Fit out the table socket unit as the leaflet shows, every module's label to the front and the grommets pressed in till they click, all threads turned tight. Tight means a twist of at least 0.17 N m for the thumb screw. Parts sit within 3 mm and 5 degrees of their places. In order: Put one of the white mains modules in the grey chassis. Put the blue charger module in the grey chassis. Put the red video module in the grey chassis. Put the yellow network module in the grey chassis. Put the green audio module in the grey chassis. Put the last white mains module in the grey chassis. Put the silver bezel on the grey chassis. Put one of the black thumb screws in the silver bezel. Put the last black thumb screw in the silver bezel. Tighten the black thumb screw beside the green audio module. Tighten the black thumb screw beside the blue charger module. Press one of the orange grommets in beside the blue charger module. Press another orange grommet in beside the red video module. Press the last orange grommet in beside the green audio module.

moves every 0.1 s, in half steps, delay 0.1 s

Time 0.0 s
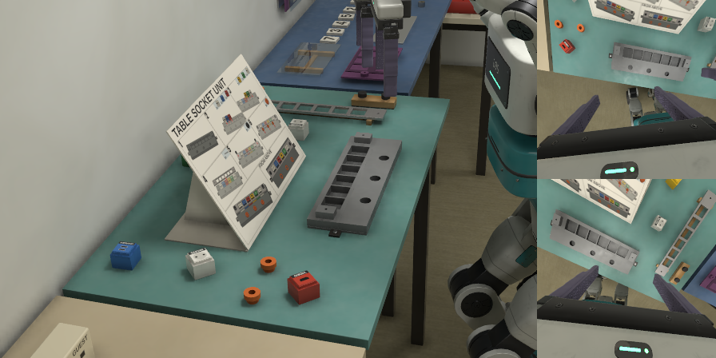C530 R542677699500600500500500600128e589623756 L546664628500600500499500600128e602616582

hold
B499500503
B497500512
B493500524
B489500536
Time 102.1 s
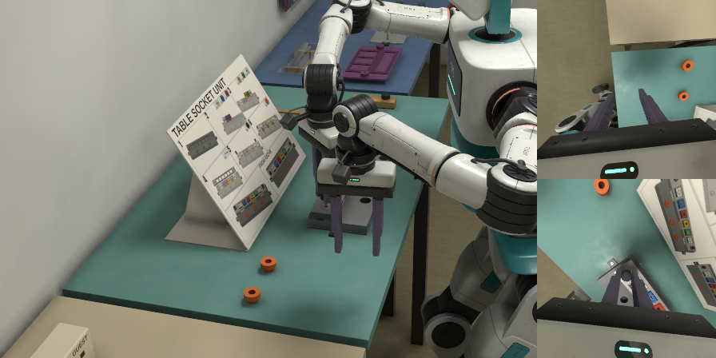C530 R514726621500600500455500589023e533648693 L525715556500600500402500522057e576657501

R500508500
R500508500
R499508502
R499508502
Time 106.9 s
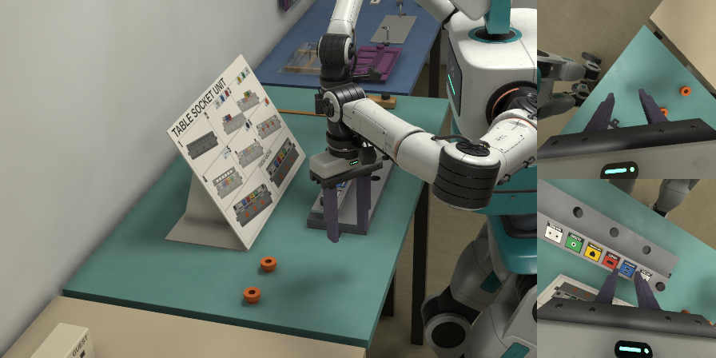C530 R523720650499600499508499400037e548619710 L522717575500600499419500442054e561651509

R536500619503444499503e551510614 L488506566502414501500e451476544
R536502619502444501500 L488506566500414500500
R537502617503444499500e562550624 L488506566499414502500
R537500617503444499500e568578626 L488506566499414502500
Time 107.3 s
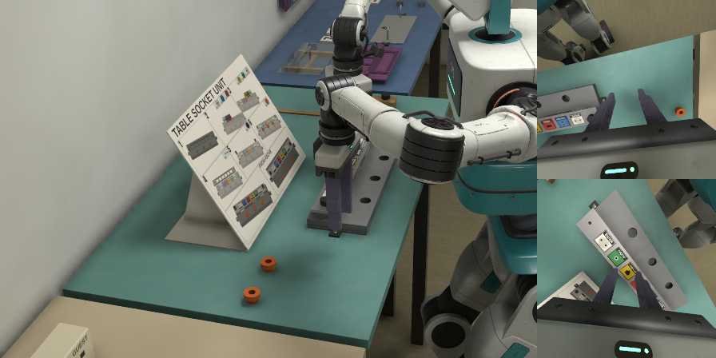C530 R532720679499600499554499416040e563626743 L519718591500600499478499402054e548644523

R536500620503444499503e585584616 L488506566502414501497
R536502620503444499500e598592602 L488506566502412501500
R536502619503444499500e609594584 L489506564502412501500
R536502620503444499500 L488506566500414500500
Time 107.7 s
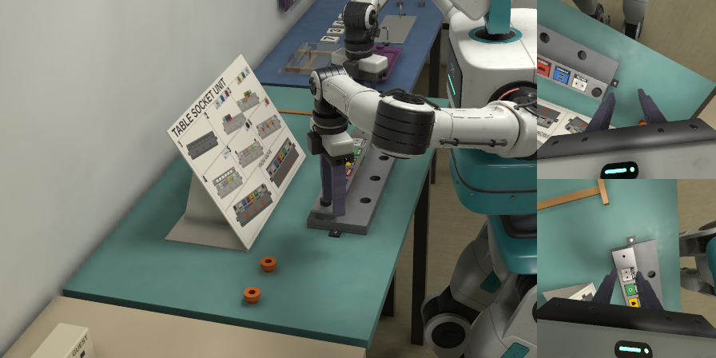C530 R539721701499600499581500441043e579641762 L517719604500600500535500406054e541641532

R536500620503444499503 L489508564500418500500
R536500620503442497500 L491508557500426500500
R536500620504442500500 L490506548502436501500
R536500619504444500500 L493506536502450501500
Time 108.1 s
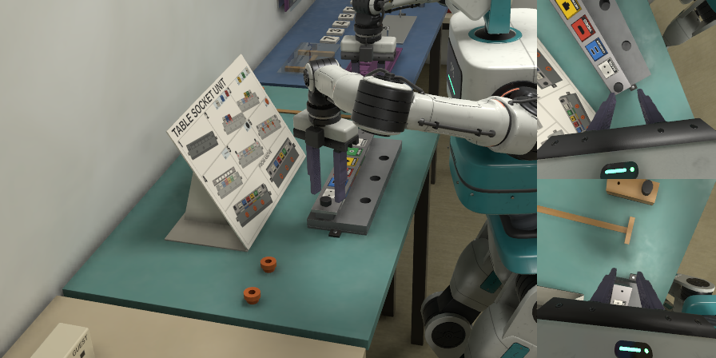C530 R547721727499600498598500481046e604662772 L515721617501600500581499441051e535638545

R537500621503444499503 L495506526500466500500
R537502621503444497500e571536486 L497508514500482500500
R536504619503446497500e567508487 L499510504
R532508606503452499500e558488488 L501508498
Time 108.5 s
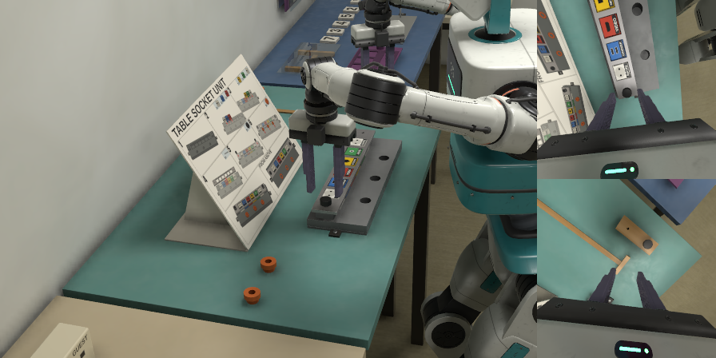C530 R557721755500600499596501528049e627677769 L514723622500600500592500461051e533638551

R526516589503458499500e542482490
R517526562504472500500e526488493 L500502500
R509530533503486499500 L500502500
R503524514503494499500
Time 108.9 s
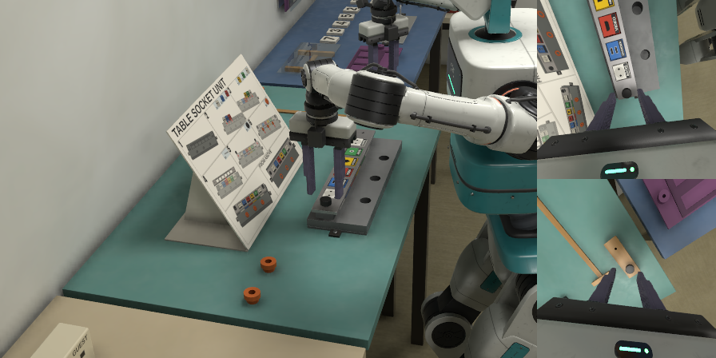C530 R561725768500600499588501548049e633675767 L514723622500600500592500461051e533638551

R500514504
R500508500
hold
hold
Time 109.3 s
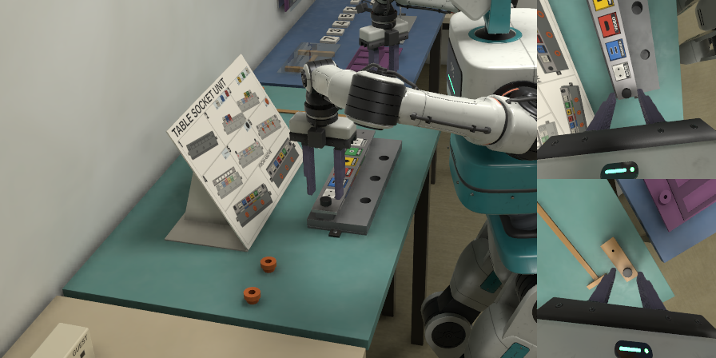C530 R561728769500600500587500550049e634675767 L514723622500600500592500460051e533638551

hold
R503508499500502500500
R505518498500506500500
R505528498500506500500
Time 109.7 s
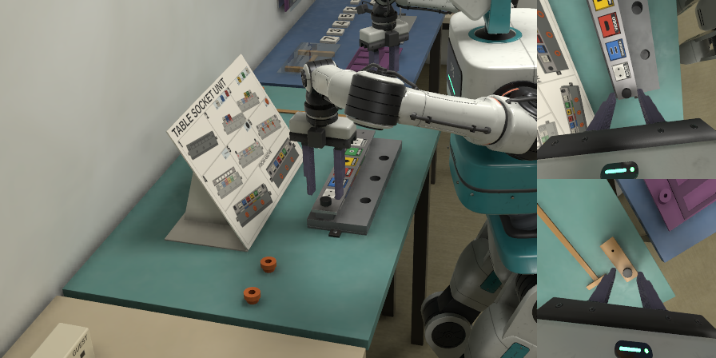C530 R561730769500600500587500549049e635675767 L514723622500600500592500460051e533638551

R505534498499506502500
R503528497
R503518499500502500460
R500510500500500500460
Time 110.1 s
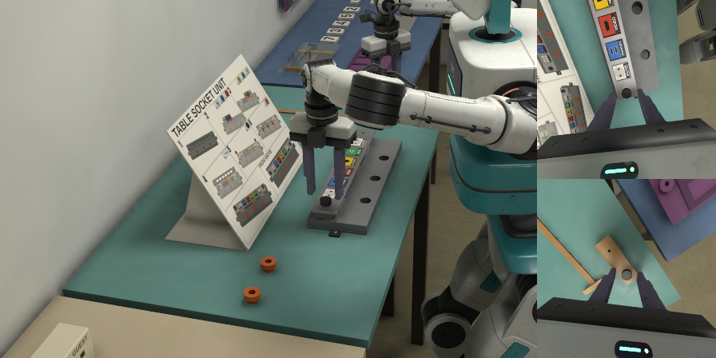C530 R562736769500600500589500545049e637675766 L514723622500600500592500460051e533638551

R499502502500500500460
R500500500500500500461
hold
hold
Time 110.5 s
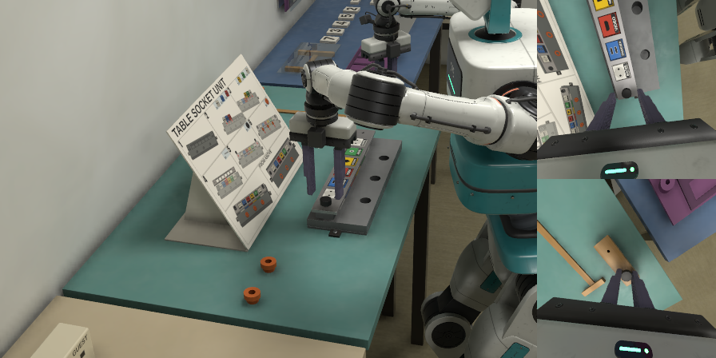C530 R562737769500600500589500545023e637675766 L514723622500600500592500460051e533638551

hold
hold
R500486500
R500468500
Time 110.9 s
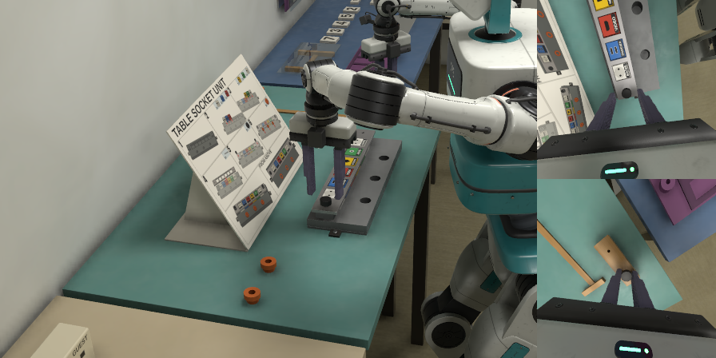C530 R562736769500600500589500545023e637675766 L514723622500600500592500460051e533638551

R497446490500496500500e488504504
R492430476500488500500e482492508
R481432448500474500500e467480513
R472446417501460498500
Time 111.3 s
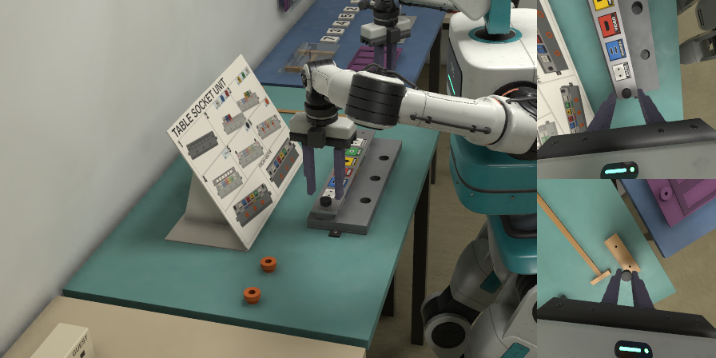C530 R561724765499600500586501551023e635675767 L514723622500600500592500460051e533638551

R464466398501450498500
R462486391498446499500
R463498388498446499500
R462500387498446499500
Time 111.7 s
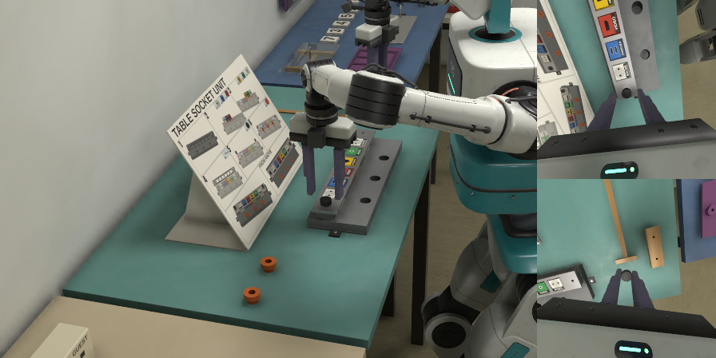C530 R553717743500600501561499579023e622669771 L514723622500600500592500460051e533638551

R462502387497446501500
R463504390497448501500
R466506399497452501500
R471508414498458499500
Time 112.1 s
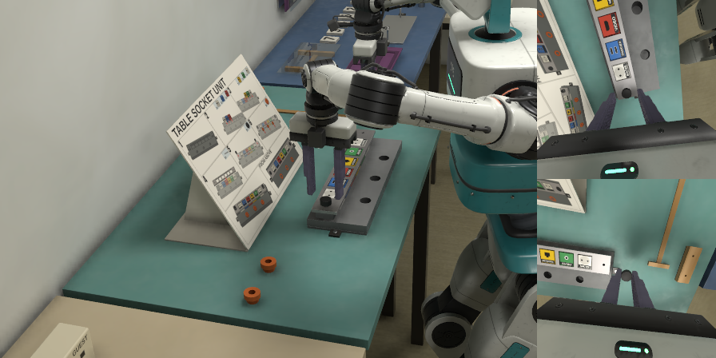C530 R544718716500600501521499598023e594661771 L514723622500600500592500460051e533638551

R478514438498470499500e434480481
R485520460497482501500e464490488
R493522480497490501500
R498522495
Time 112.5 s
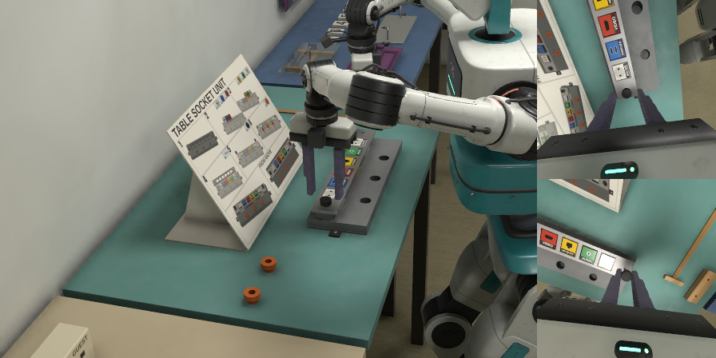C530 R541721707500600500505500600023e584659768 L514723622500600500592500460051e533638551

R498516499
R500512500
R500508500
hold
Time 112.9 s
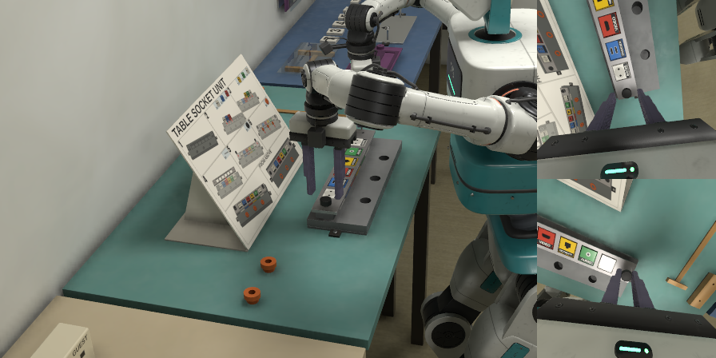C530 R541725707500600500504500600023e584660768 L514723622500600500592500460051e533638551

hold
hold
R502502501
R504504500
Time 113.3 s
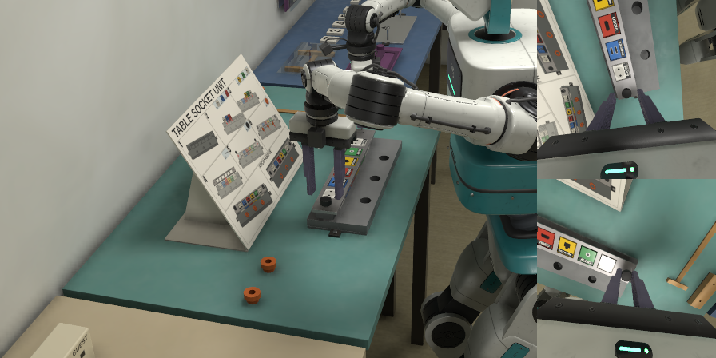C530 R541725707500600500504500600023e584660768 L514723622500600500592500460051e533638551

R504506500
R503508499
R500508500
R498508499
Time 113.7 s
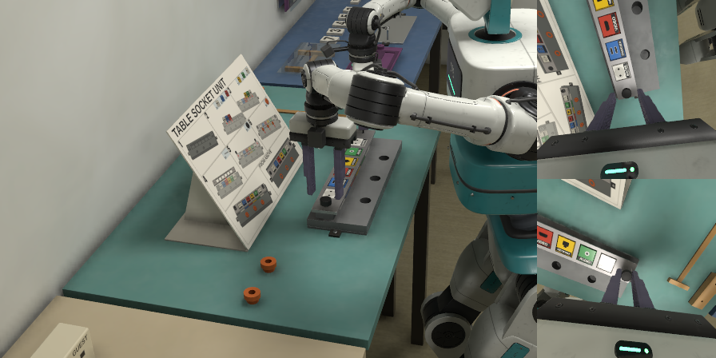C530 R541726706500600500504500600023e584661768 L514723622500600500592500460051e533638551

R498508499
R500508500
R502508501
R502506501
